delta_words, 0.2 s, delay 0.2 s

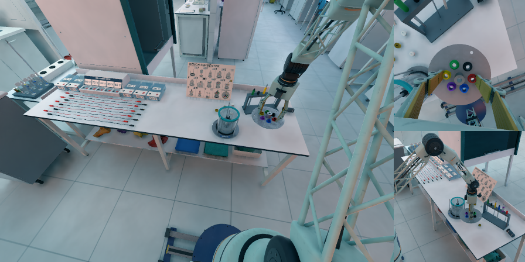R 474 663 678, 1 100 0, 77 0 -64, 105. Base. Camera 865, 0 78 63, 100 0 0

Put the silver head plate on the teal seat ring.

R left 50 up 29 away 10 cw 17 close 16 B500500500
